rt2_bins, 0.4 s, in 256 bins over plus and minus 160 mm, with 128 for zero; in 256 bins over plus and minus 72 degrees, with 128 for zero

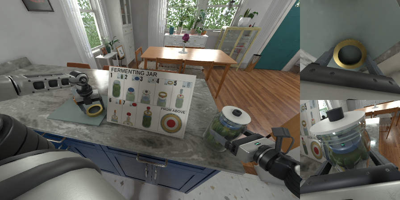R 475 -97 100, 65 68 -34, 72 -69 0, 103. L 304 552 27, 0 0 -100, 80 -60 0, 92. Base. Head 31 40. Camera 113 44 461, 65 40 -64, 52 -86 0

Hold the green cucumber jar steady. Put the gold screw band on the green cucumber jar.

0 128 129 128 128 128 128 39 127 128 133 128 128 129 66 128 128 128 128 128
